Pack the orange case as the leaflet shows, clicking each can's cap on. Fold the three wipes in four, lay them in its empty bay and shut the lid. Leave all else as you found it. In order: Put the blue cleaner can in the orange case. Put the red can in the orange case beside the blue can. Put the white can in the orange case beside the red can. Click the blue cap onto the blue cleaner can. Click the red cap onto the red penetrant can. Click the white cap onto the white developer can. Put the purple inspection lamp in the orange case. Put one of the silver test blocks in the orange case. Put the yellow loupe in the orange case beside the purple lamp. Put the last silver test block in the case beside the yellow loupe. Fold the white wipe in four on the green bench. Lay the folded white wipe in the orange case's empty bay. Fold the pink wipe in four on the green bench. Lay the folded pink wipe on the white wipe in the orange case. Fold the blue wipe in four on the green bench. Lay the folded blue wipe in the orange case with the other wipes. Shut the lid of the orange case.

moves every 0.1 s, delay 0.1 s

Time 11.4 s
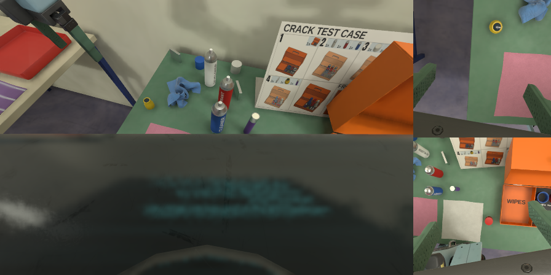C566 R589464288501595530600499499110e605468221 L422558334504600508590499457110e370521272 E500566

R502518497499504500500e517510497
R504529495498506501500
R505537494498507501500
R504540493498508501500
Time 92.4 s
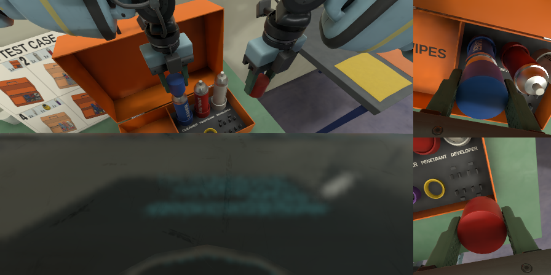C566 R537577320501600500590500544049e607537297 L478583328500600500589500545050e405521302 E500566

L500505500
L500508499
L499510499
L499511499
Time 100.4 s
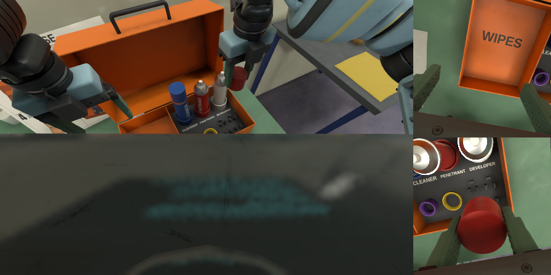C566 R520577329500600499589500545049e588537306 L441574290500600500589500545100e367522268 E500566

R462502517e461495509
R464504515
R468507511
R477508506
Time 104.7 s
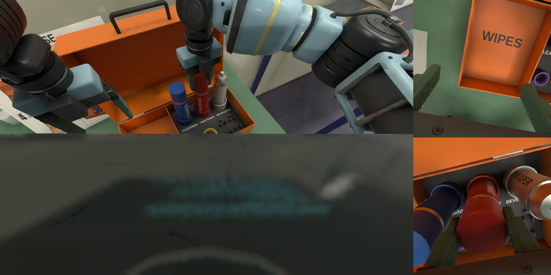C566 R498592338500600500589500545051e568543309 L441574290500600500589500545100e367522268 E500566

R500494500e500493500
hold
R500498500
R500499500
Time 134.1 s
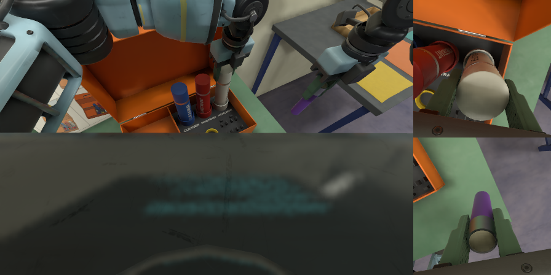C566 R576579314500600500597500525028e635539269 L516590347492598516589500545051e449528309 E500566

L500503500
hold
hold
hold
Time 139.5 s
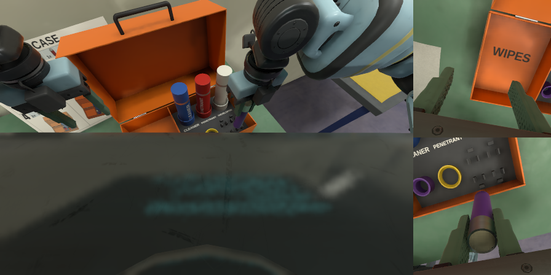C566 R524585306501600500592499538028e598541302 L429574294500600499589500545069e361529260 E500566

R459504491500496501500
R460505492500497500500
R461505492500497500500e461499511
R464507493500497501500e465500508
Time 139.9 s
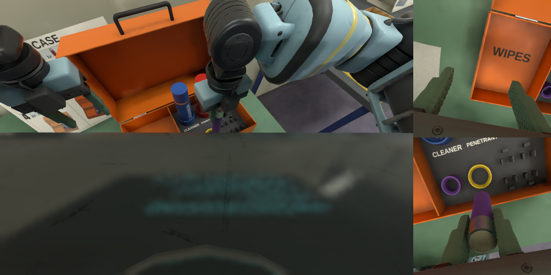C566 R508587303501600500591499543028e585542307 L429574294500600499589500545069e361529260 E500566

R471510494
R479513496500499501500
R484517497
R487518498
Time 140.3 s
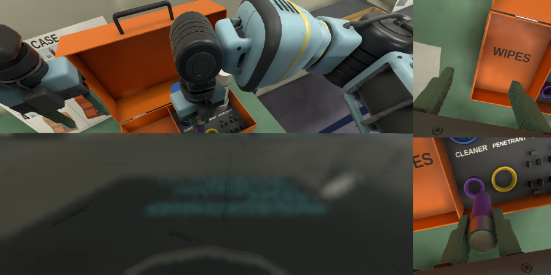C566 R496593301500600500589500545028e571544309 L429574294500600499589500545069e361529260 E500566

R490515498
R493511499
hold
R499501500
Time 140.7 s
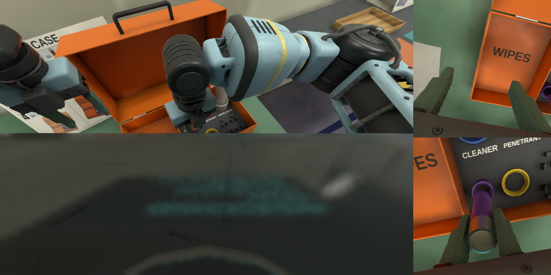C566 R493598300500600500589500545028e568547309 L429574294500600499589500545069e361529259 E500566

hold
hold
R501502500
R501505501
R501508502
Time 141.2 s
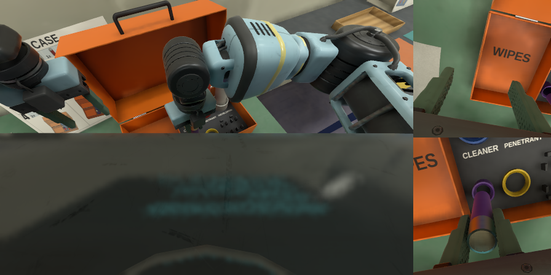C566 R493599300500600500589500545028e568548309 L429574294500600499589500545069e361529259 E500566

R501511503
R501512502
R500512501
R499512500
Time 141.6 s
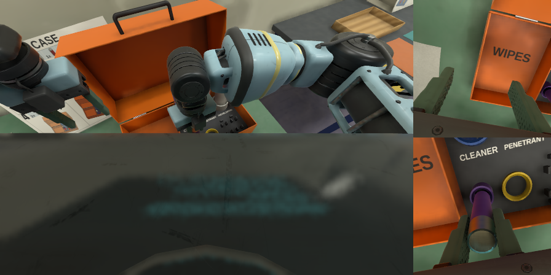C566 R493604301500600500589500545028e569551309 L429574294500600499589500545069e361529259 E500566

R499512499
R500512499
R500511500
R500509501
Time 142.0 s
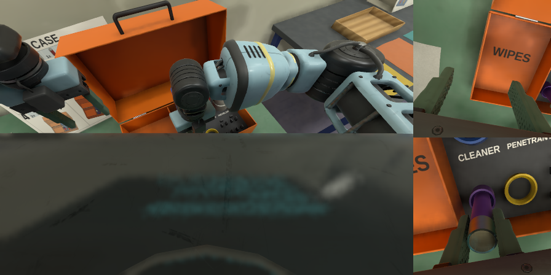C566 R493610301500600500589500545028e568554308 L429574294500600499589500545069e361529259 E500566

R500507500
hold
hold
R500503500
R500504500
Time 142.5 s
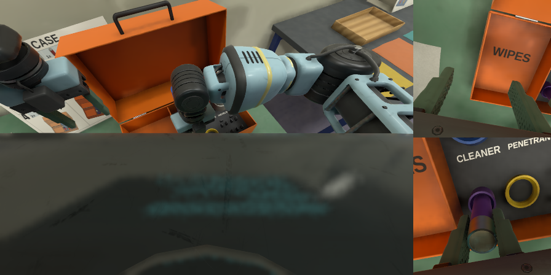C566 R493611301500600500589500545028e568555308 L429574294500600500589500545069e361529260 E500566

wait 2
R500503500500500500505
R500502500500500500518
R500501500
R500498500
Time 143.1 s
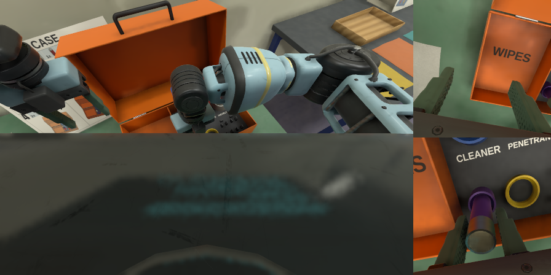C566 R493612301501600500589499545046e568555308 L429574294500600499589500545069e361529259 E500566

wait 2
L500500500
hold
R500499500
R501494500
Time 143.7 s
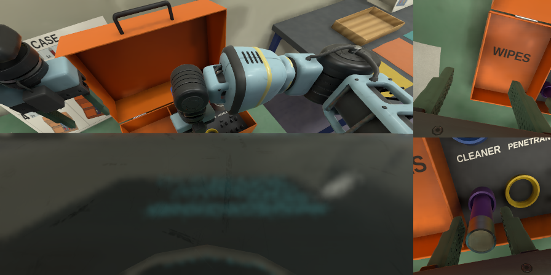C566 R493611301500600500589500545046e568555308 L429574294500600499589500545069e361529259 E500566

R501487500
R500480500
R501475500500500500503e501483502
R504473500
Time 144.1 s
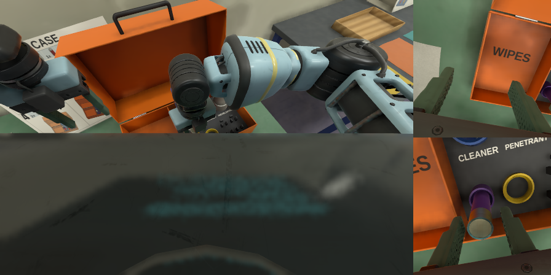C566 R493603301500600500589500545046e569550309 L429574294500600499589500545069e361529259 E500566

R509475502499500500506
R519480505
R528484508500500500503
R535486509
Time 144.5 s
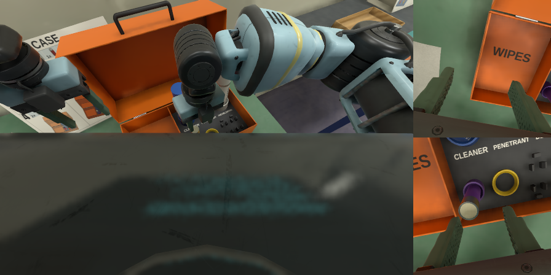C566 R501594303499600500589501545055e576545308 L429574294500600499589500545069e361529260 E500566

R538488509500500500504
R539489510
R537489510
R530491508500500499500
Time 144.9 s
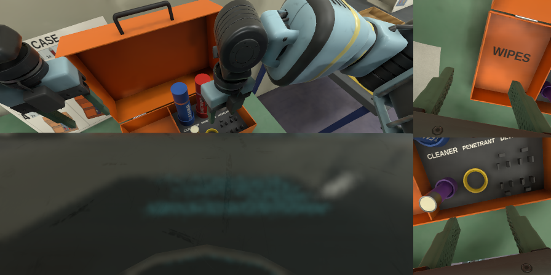C566 R517588307499600499589501545059e593543304 L429574294500600499589500545069e361529260 E500566

R522494506e520493492
R511496503
hold
R500500500
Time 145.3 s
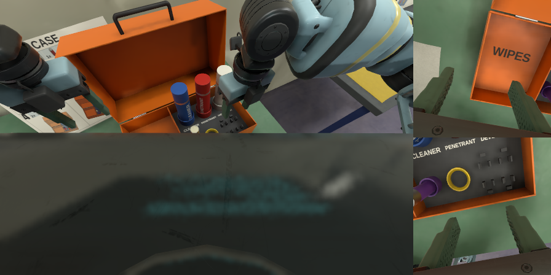C566 R523586308499600499589501545059e598541302 L429574294500600499589500545069e361529260 E500566

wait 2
B499502500
B498505500
B496508500
R499500500 B495511500
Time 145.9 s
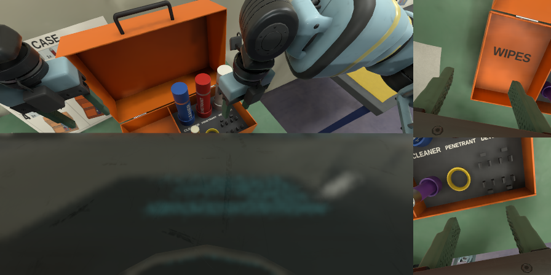C566 R523586308499600499589501545059e597541301 L429574294500600499589500545069e360529259 E500566

B493514500
B492518500
B490521500
B489523500
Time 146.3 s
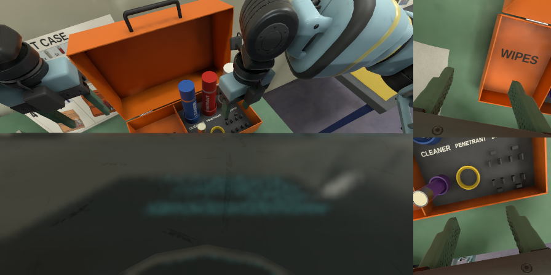C566 R523587308499600499589501545059e597541301 L429574294500600499589500545069e359529259 E500566

B488526500
B487528500
B486530500
B485532501
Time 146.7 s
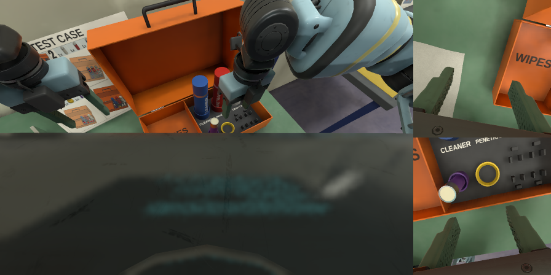C566 R523587308500600499589501545059e596541301 L429574294500600499589500545069e359529259 E500566

B484534501
B483536500
B482537500
B482538500
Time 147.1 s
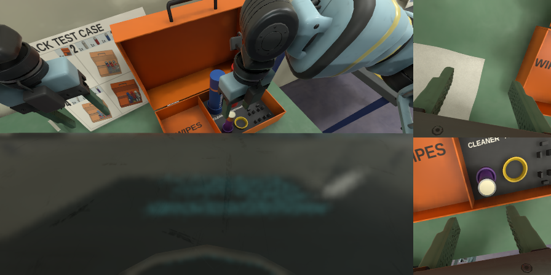C566 R523587308500600499589501545059e596541301 L429574294500600499589500545069e359529258 E500566

B482539500
B482540500
B481539500
B481539500
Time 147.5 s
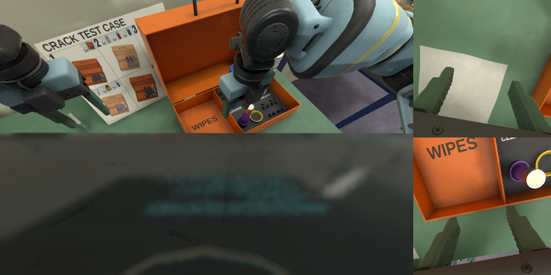C566 R523586308500600499589501545059e596541301 L429574294500600499589500545069e359529258 E500566

B482539500
B482539501
B482538501
B483536500
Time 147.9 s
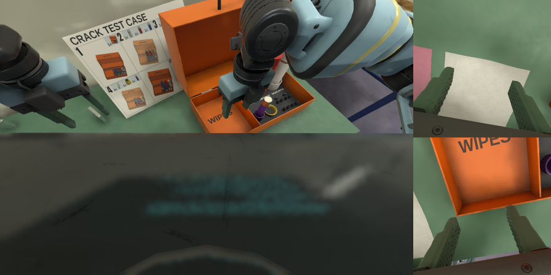C566 R523587308500600499589501545059e596541301 L429574294500600499589500545069e359529258 E500566

B484535500
B484533500
B485531500
B487529500
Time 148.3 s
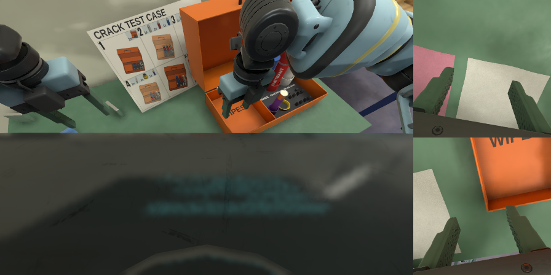C566 R523586308500600499589501545059e597541301 L429574294500600499589500545069e359529259 E500566

B488527500
B489524500
B490521500
B491519500
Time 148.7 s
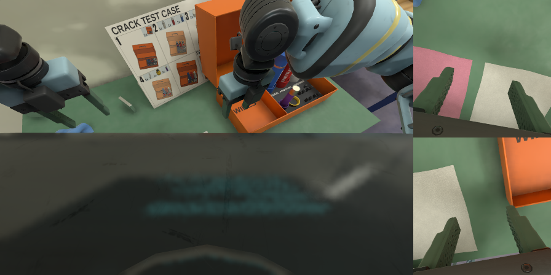C566 R523586308500600499589501545059e599541302 L429574294500600499589500545069e361529260 E500566

B492516500
B494513500
B496509500
B497506500
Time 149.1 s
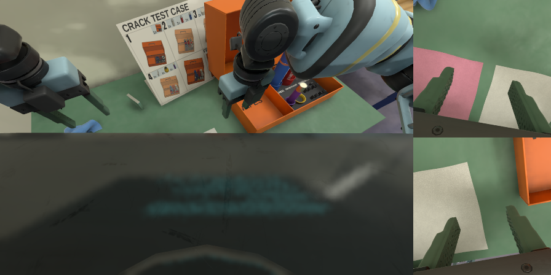C566 R523586308500600499589500545059e598541302 L429574294500600500589500545069e361529260 E500566

hold
B500500505
B500500514
B500500526
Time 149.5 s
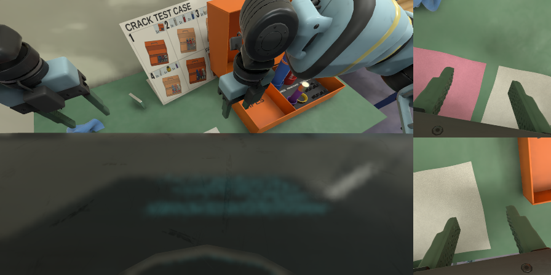C566 R523586308500600499589501545059e598541303 L429574294500600500589500545069e361529259 E500566

B500500537
B500500547
B500500556
B500500564
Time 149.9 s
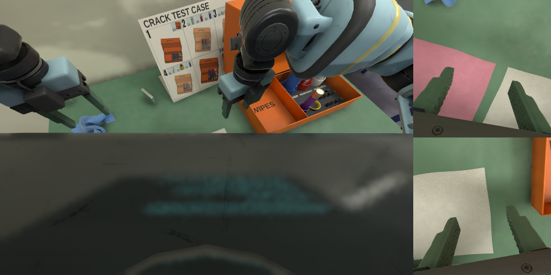C566 R523586308500600499589501545059e596541304 L429574294500600500589500545069e360529256 E500566

B500500571
B500500575
B500500578
B500500578
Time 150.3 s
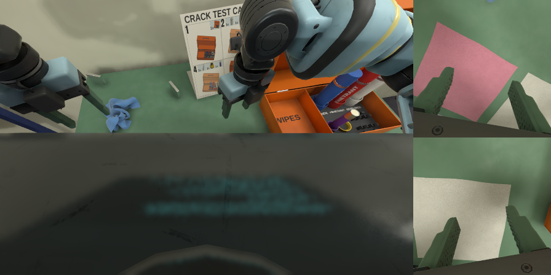C566 R523586308500600499589501545059e596541305 L429574294500600500589500545069e360529255 E500566

B500500577
B500500574
B500500570
B500500564
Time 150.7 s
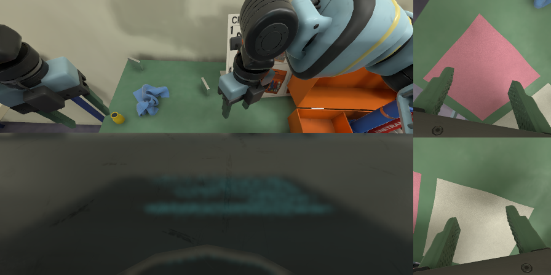C566 R523586308500600499589501545059e596541304 L429574294500600500589500545069e360529256 E500566

B500500556
B500500547
B500500537
B500500526
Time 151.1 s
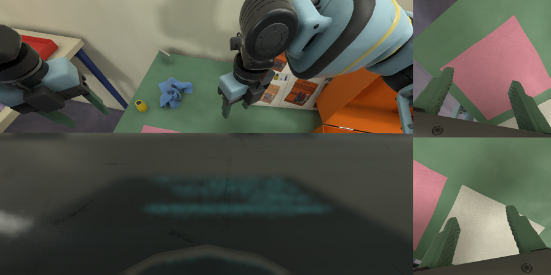C566 R523586308500600499589501545059e597541303 L429574294500600500589500545069e360529258 E500566

B500500515
hold
hold
hold
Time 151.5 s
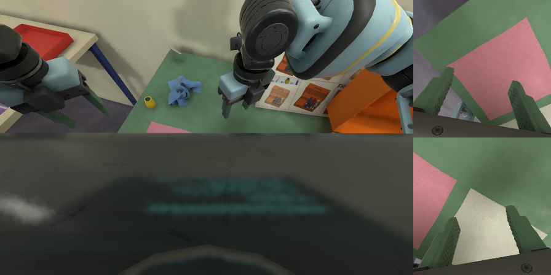C566 R523586308500600499589501545059e598541302 L429574294500600500589500545069e361529260 E500566

hold
hold
R502502508500501500500 L501505508500501500500
R505505517500503500500 L503511517500502500503
